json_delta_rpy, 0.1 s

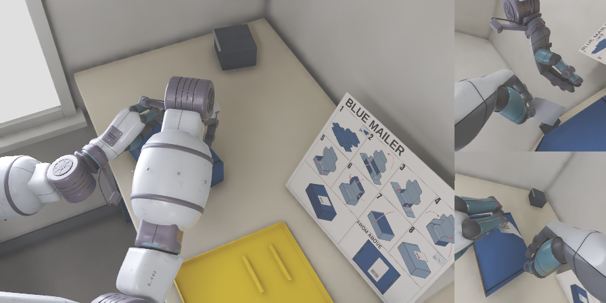R 732 -53 157, -13 -9 -99, 82 55 -16, 10, tips 22 43 154, 30 73 155, 6 73 155. L 684 65 175, 82 32 -48, -51 1 -86, 0, tips 22 -52 152, 29 -71 154, 6 -66 154. Base. Camera 290 -752 1141, 38 51 -77, 80 -60 0

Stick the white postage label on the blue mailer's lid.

{"right": {"grip": 0.08}, "left": {"position": {"x": -0.9, "y": -10.9, "z": -0.4}}}
